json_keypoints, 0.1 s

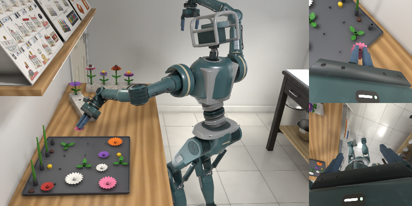R 395 -132 485, 0 0 -100, 0 -100 0, 110. L 217 724 85, -10 71 -70, 99 13 0, 12. Base. Camera -1088 1168 899, 73 -51 -45, -56 -83 4
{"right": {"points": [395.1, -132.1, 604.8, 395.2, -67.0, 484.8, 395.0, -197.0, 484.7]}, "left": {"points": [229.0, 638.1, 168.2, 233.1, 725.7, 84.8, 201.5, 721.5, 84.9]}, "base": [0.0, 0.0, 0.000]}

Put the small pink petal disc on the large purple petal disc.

{"right": {"points": [395.3, -132.5, 604.5, 395.3, -67.4, 484.6, 395.2, -197.4, 484.4]}, "left": {"points": [265.8, 619.8, 179.2, 274.8, 706.2, 95.8, 254.4, 706.0, 95.9]}, "base": [-0.1, 0.0, 0.000]}
